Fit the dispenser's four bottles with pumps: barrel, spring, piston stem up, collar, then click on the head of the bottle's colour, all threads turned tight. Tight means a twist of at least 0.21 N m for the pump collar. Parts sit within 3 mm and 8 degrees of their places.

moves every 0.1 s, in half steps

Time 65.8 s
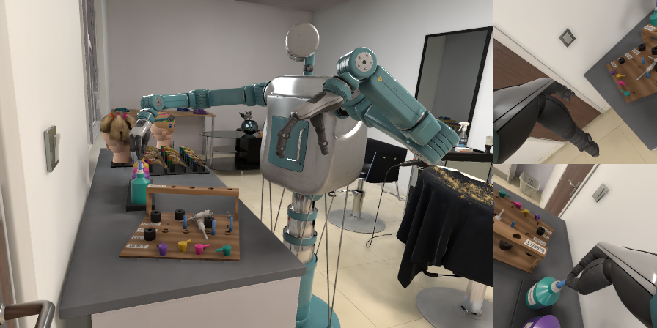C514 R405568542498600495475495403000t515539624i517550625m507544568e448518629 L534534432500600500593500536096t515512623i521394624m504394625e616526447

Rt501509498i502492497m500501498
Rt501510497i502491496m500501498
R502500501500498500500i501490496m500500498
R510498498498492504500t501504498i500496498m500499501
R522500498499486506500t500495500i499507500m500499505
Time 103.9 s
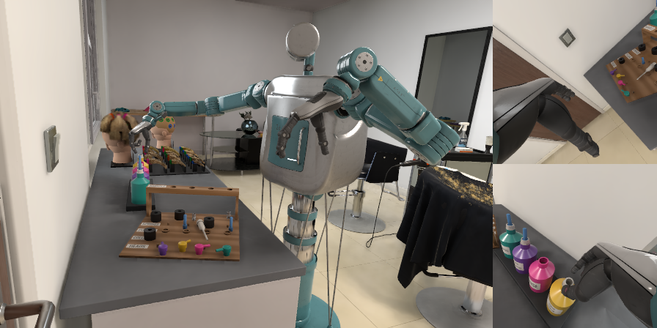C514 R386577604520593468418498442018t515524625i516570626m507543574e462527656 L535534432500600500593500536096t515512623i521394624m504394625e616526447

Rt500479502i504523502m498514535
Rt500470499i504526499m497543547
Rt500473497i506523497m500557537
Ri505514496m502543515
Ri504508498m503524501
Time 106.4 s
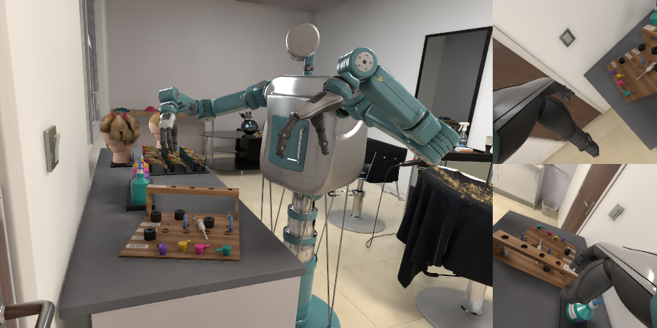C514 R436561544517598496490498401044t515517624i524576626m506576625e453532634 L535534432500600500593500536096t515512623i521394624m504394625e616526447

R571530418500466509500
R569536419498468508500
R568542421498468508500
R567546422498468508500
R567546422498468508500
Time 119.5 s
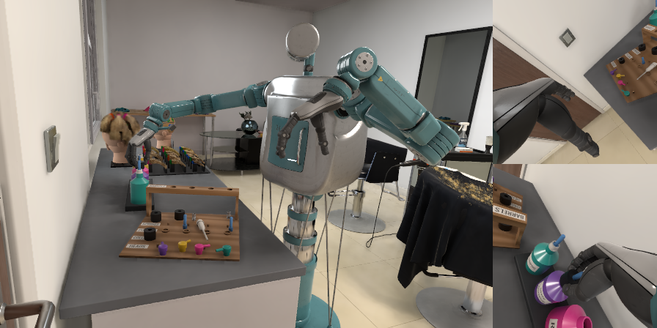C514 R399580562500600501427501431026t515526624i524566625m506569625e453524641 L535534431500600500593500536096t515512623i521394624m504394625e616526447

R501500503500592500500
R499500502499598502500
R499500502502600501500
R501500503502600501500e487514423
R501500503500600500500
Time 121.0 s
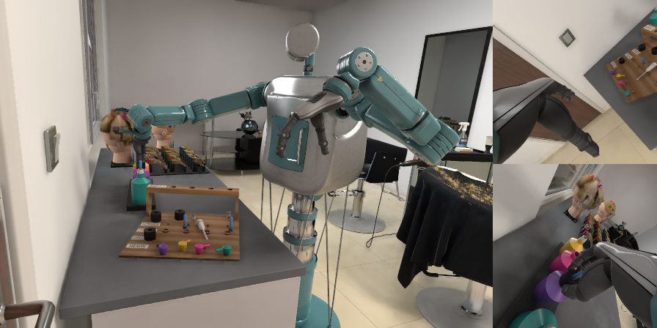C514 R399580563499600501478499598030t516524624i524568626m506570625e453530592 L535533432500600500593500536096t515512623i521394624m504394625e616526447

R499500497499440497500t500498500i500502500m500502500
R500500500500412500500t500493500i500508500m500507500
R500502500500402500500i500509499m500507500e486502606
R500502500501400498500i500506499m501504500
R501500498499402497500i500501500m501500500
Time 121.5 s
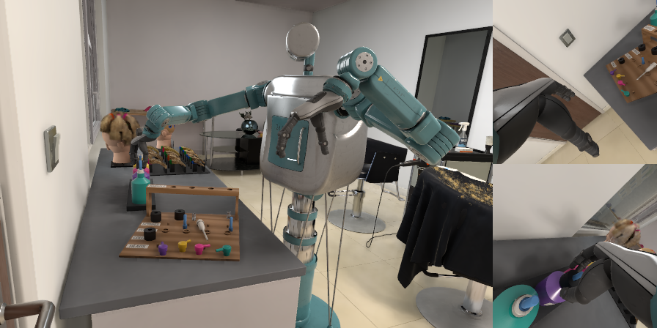C514 R399580562499600501423499564044t516518624i524577626m506578625e450530615 L535533432500600500593500536096t515512623i521394624m504394625e616526447

R502500501498402499500i500499500
R500500500498402499500
R500500500498402499500e509476580
R498498499498402499500
R498498499498404499500
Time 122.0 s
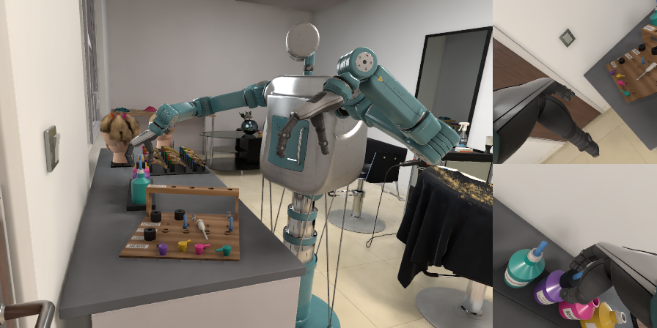C514 R399580562500600501402500478045t516517624i524576625m507577625e452526637 L535533432500600500593500536096t515512623i521394624m504394625e616526447

R498498499498410499500
R496498500498416499500e500482516
R496496500498420499500
R496498500498422499500
R498500499498420499500
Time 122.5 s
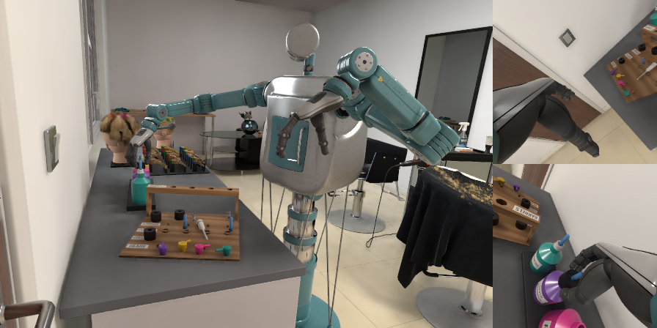C514 R399580562500600501454501411045t516517624i524576625m507577625e452523640 L535534432500600500593500536096t515512623i521394624m504394625e616526447

R500500500500414500500
R501500498499418502500t500504500i500496500m500496500
R502498496497438501500t500505500i500495500m500495500
R501500498500464500500i500495500m500495500
R500498500502484501500t499504500i500495500m500495500
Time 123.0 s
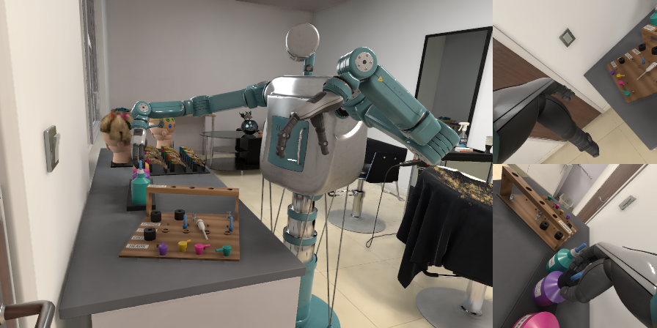C514 R399580562500600500513500401037t516521624i524572625m506572625e450526627 L535534432500600500593500536096t515512623i521394624m504394625e616526447

Rt499499500i500495500m500495500
R500500500t499498500i500495500m500495500
R500502500500500500500i500495500m500495500
Ri500495500m500495500
Ri499500500m500495500
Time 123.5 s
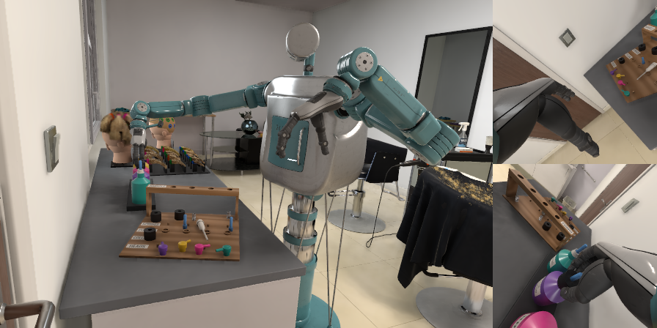C514 R399580562500600500515500401031t515519624i524565626m507565626e449526626 L535534431500600500593500536096t515512623i521394624m504394625e616526447

Rt500505499i499498499m500498499
R499502502500512500500t501515497i499493498m500494497
R499502502502548501500t502524494i499488496m499490495
R499500502502578501500t502523494m499489495e513486573
R501500503498586499500t502520495i498489497m499491496
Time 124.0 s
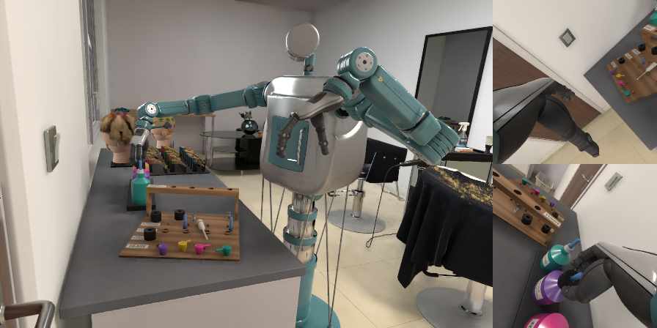C514 R399580562500600501484501401027t515523624i524565625m506564625e451525635 L535534432500600500593500536096t515512623i521394624m504394625e616526447

R502500501498582499500t502522495i498488497m500490496
R502500501500578500500t503524493i498487496m500488495
R503500499500578500500
R503500499499582502500
R503500499499588502500
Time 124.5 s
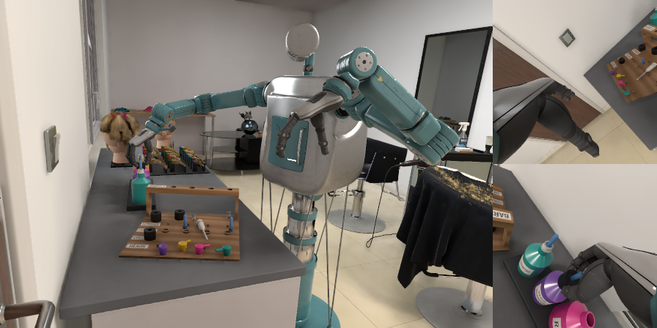C514 R399580563500600501417500445026t514523624i524565625m506564625e453523641 L534534432500600500593500536096t515512623i521394624m504394625e616526447

R503500499500598500500
R502500496500604500500
R502500496499606502500
R502500496499606502500
R503500495500606500500
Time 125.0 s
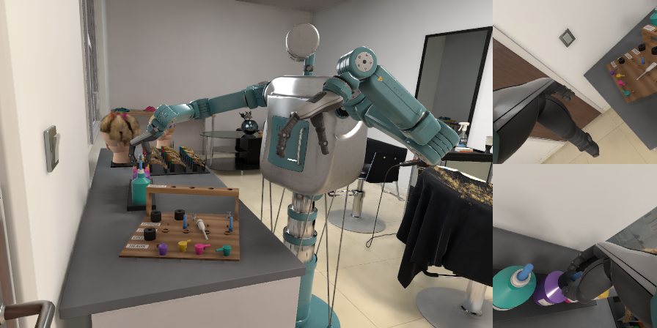C514 R399580563500600500407500536026t514523624i524564625m506564625e450529625 L535533432500600500593500536096t515512623i521394624m504394625e616526447

R501500494500606500500e499510393
R501500494500606500500
R501500494502602501500
R500500496502596501500
R502500496500574500500t503514497i498493498m500493498
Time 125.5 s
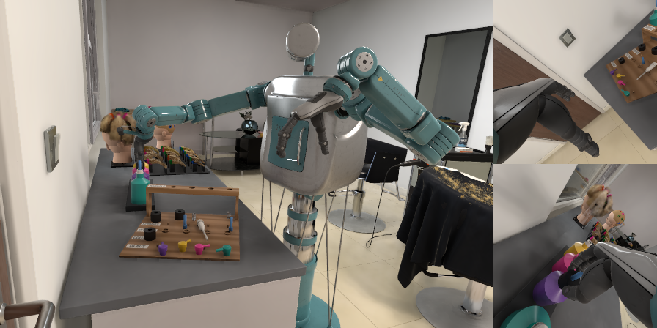C514 R399581563500600500471500596026t514523624i524565625m506564625e452530597 L535533432500600500593500536096t515512623i521394624m504394625e616526447

Rt500501500i500499500m500499500
R502500496500504500500t500499500i500501500m500501500
R502500496500492500500t500498500i500501500m500501500
R501500498500472500500t500498500i500501500m500502500
R499500497500438500500t500497500i500502500e485508571
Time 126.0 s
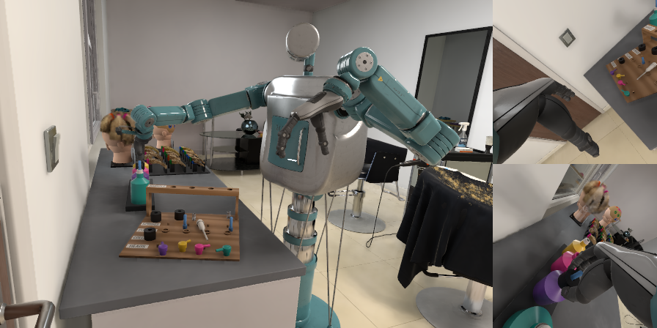C514 R399580562500600500470500595032t514521624i525568626m507567626e452529595 L535534431500600500593500536096t515512623i521394624m504394625e616526447

R498500499500412500500t500493500i500509499m500510499
R502502501501402498500t500496500i499510499m500511499
R502502501501398498500t501499500i499507500
R501500498498398499500i499502500m500502500e497484603
R500498500498398499500i500499500
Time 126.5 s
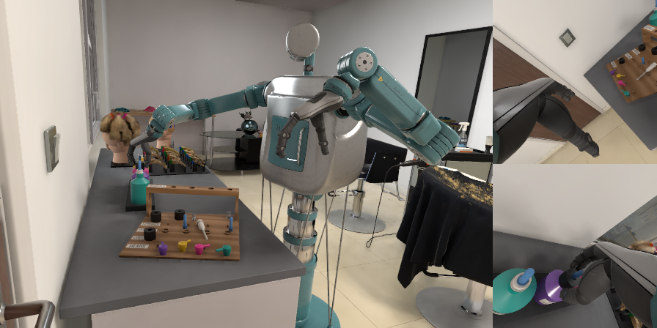C514 R399581562500600500404500528046t515517624i524577625m507578625e450529621 L535534432500600500593500536096t515512623i521394624m504394625e616526447

R500498500498398499500
R500500500498398499500
R500500500498398499500
R498498499498402499500
R497498501498410499500e502474526
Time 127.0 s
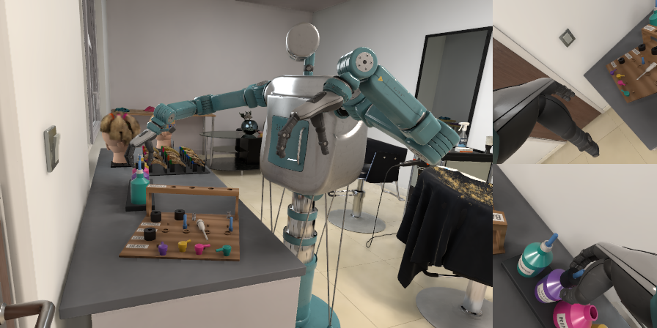C514 R399581562500600501420501440045t515517624i524576625m507577625e453525640 L535533432500600500593500536096t515512623i521394624m504394625e616526447

R496498500498418499500
R496496500498422499500
R498498499500422500500
R498500499499426502500t500503500i500497500m500497500
R501500498497444501500t500505500i500496500m500496500
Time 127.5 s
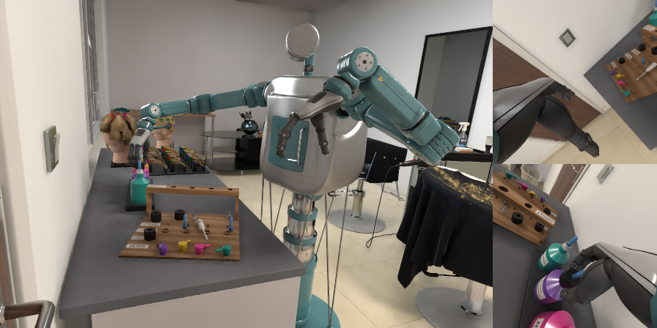C514 R399581562500600500477500403042t515518624i524575625m507575625e452524637 L535534432500600500593500536096t515512623i521394624m504394625e616526447

R501500498500464500500i500496500m500495500
R500500500500482500500t500504500i500496500m500496500
R500500500500494500500t500503500i500496500m500496500
Rt500503500i500496500m500496500
Rt500503500i500496500m500496500
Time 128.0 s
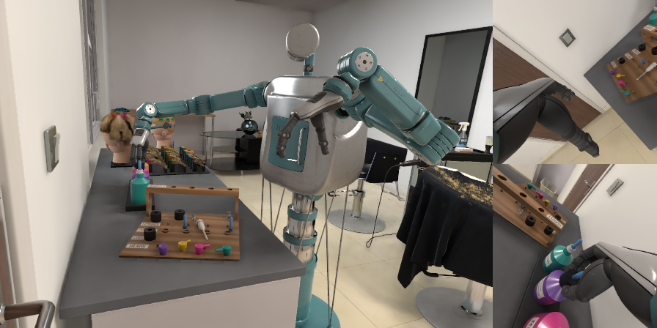C514 R399581562500600500489500401032t515523624i524570625m507570625e451525634 L535533432500600500593500536096t515512623i521394624m504394625e616526447

R500500500502508501500t500504500i500501500m500501500
R499500502502536501500t500505499i499498500m500498499
R499500502500564500500t501515496i499494498m499493497
R500500500500576500500t502523493i498488497m499487496
R500500500500578500500t502523493i498487497m499487496
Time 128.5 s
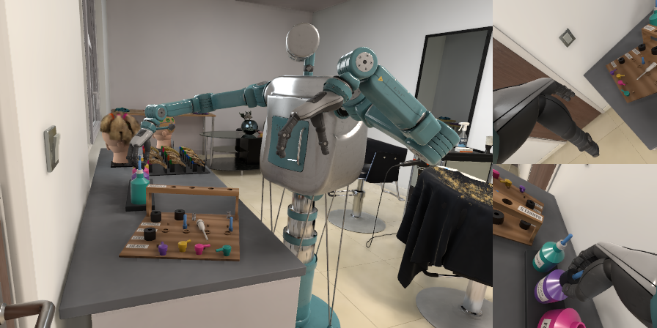C514 R399581562500600501452501412028t515527624i524569625m506569625e452523640 L535534432500600500593500536096t515512623i521394624m504394625e616526447

R500500500498578499500t502523493i498487497m500486496
R499500502498584499500
R499500502500592500500
R499500502500600500500
R499502502500606500500
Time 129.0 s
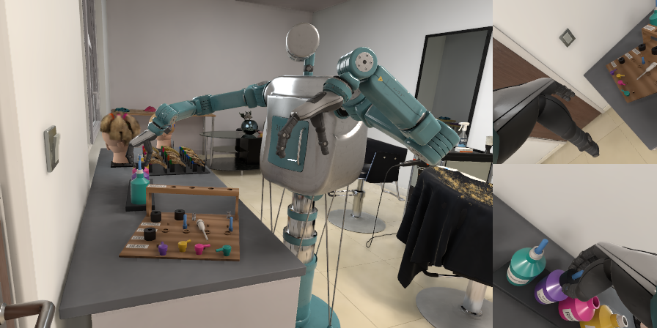C514 R399581562501600500401501483027t516526624i523568625m507568625e451525636 L535534431500600500593500536096t515512623i521394624m504394625e616526447

R499500502502610501500e486516415
R499500502502610501500
R499500502502610501500
R501500503500610500500
R501500503500606500500
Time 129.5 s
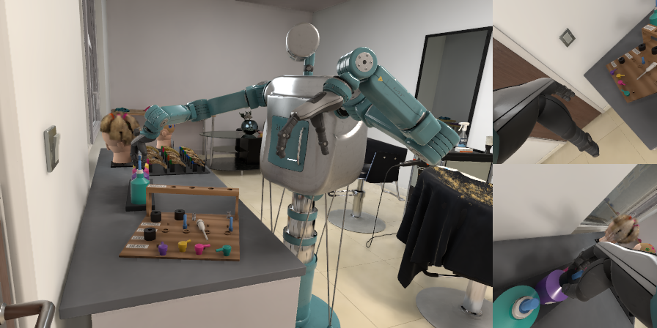C514 R399581562500600499427501568027t516526624i523567625m507568625e450529611 L535534431500600500593500536096t515512623i521394624m504394625e616526447

R501500503502598501500e513492396
R501500503502588501500t500521493i499490497m499490496
R501500503502556501500t500509498i500496499m500496499
Rt500499500i500501500m500501500
R501500503500496500500t500499500
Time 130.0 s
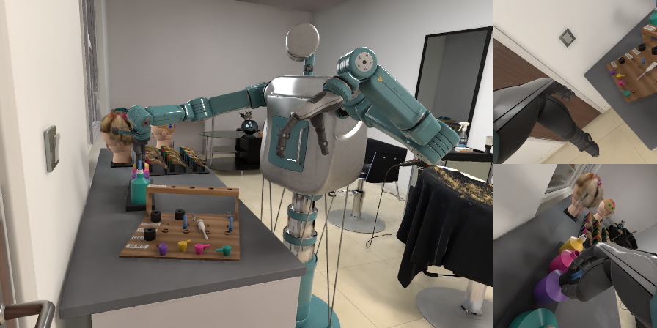C514 R399581562500600500480500598030t516524624i524569625m507569626e453527591 L534534431500600500593500536096t515512623i521394624m504394625e616526447

R502500501500486500500t500499500i499502500m500502500
R500500500500458500500t500499500i499502500m500502500
R499500502500426500500t499496500i500504500m500504500
R499500502500406500500t499494500i500507500m500506500
R499502502498400499500t499495500i501505500e487494604
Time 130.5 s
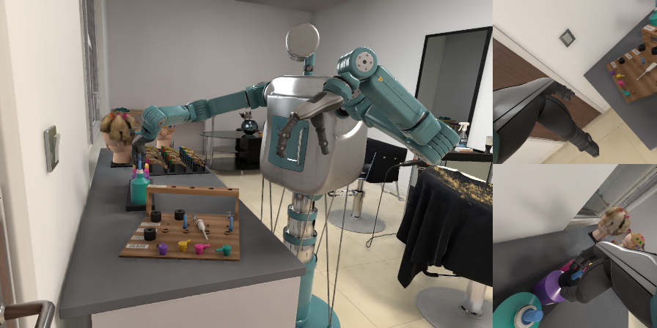C514 R399581562500600501430499571041t516519624i523575625m507575626e450530607 L535533432500600500593500536096t515512623i521394624m504394625e616526447

R500502500498400499500
R502500501500400500500
R502500501500400500500
R500500500499400497500e507476583
R498500499499400497500
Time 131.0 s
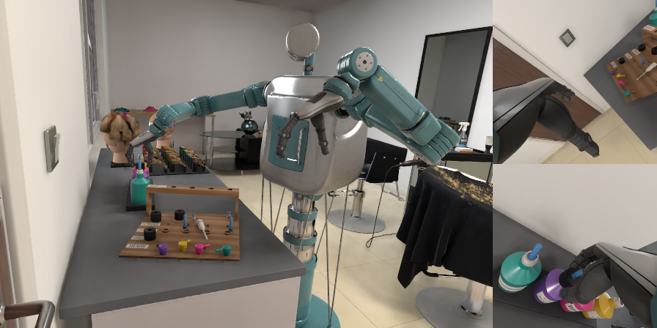C514 R399581563500600501401500486044t516517624i524576625m507576626e451526632 L535534432500600500593500536096t515512623i521394624m504394625e616526447

R498498499498400499500
R498498499498406499500
R498498499498414499500e504480522
R496498498497420501500
R496498500497422501500
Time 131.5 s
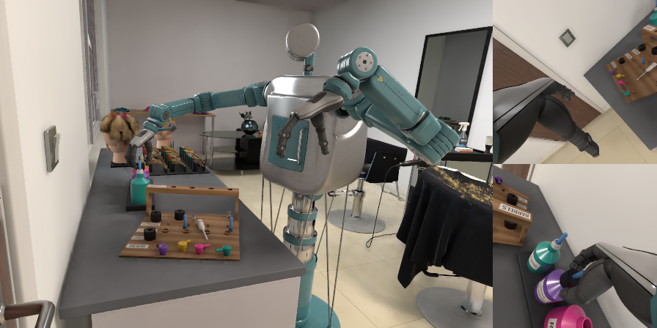C514 R399581562500600501443500418044t516517624i524576625m507576626e452521641 L535534432500600500593500536096t515512623i521394624m504394625e616526447

R497498501498422499500t499502500i500499500m500499500
R498498499498436499500t499507500i500495500m500494500
R501500498500454500500
R501500498500474500500t500505500i500495500m500494500
Rt500504500i500495500m500494500
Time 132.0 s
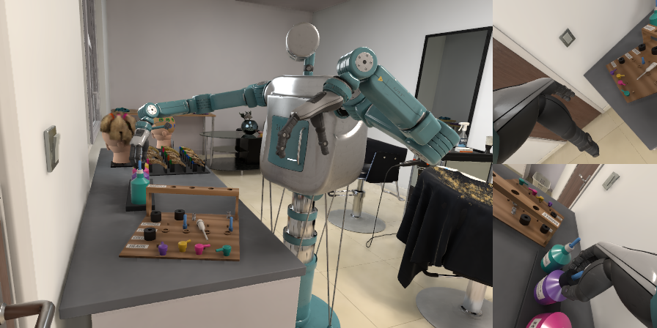C514 R399581562500600500482500402033t515523625i524571625m507570626e451523636 L535534432500600500593500536096t515512623i521394624m504394625e616526447

R500500500500498500500t500499500i500495500m500494500
Rt500499500i500495500m500499500
Rt501507498i499498499m500497498
R501502503502520501500t502518496i499494498m499493497
R501502503502550501500t502525493i498491497m499489496
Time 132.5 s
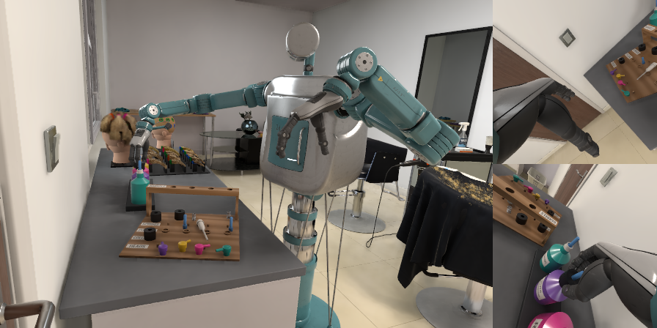C514 R399581562500600501472501404028t515525624i524568625m506568625e451523636 L535534431500600500593500536096t515512623i521394624m504394625e616526447

R501500503500570500500t501519495i499492498m499491497
R502500501500576500500t501520494i499490497m500489496
R500500500500578500500t502522493i498488497m500488495
R500500500500582500500t502524492i498487497m500486495
R500500500500594500500
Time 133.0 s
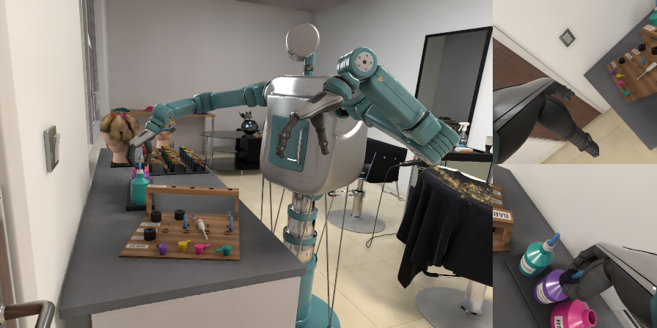C514 R399581562500600501416501446027t515527624i524568625m506568625e452521640 L535534432500600500593500536096t515512623i521394624m504394625e616526447

R500500500500604500500
R500500500499608502500
R500500500499608502500e486518420
R499500502500608500500
R499500502500608500500
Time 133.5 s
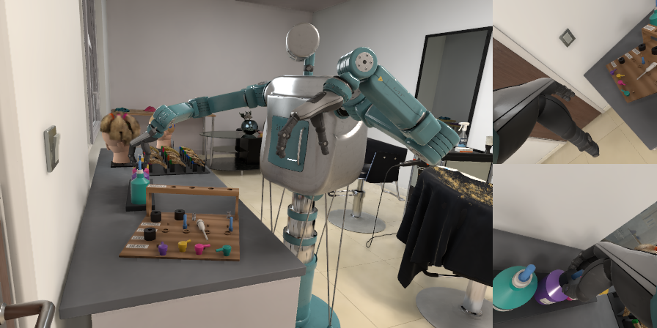C514 R399581562500600500409500541026t515526624i524567625m506567625e449526623 L535534431500600500593500536096t515512623i521394624m504394625e616526447

R499500502500608500500
R500500500502606501500e508504391
R500500500502598501500
R500500500500590500500t501523493i498490497m500489496
R502500501500560500500t501510498i499495499m500495499
